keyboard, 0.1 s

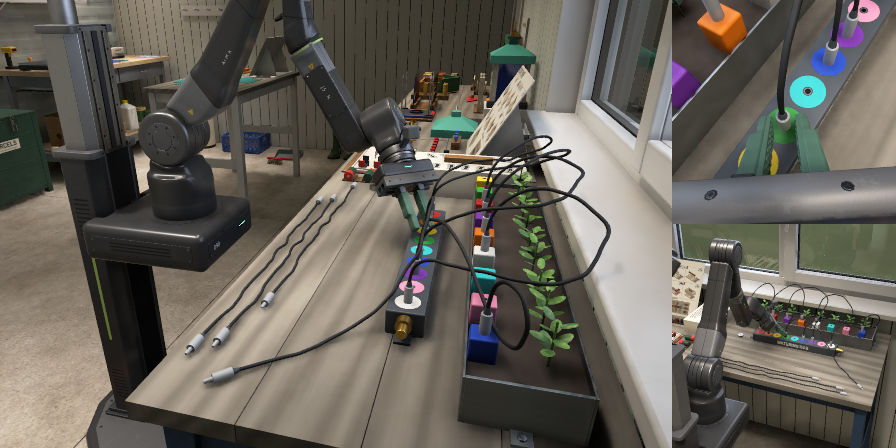R 155 359 844, 27 71 -65, -93 0 -38, 19. Base. Camera 1278, 0 39 92, 100 1 0

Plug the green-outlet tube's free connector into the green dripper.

> a5 r17 w8
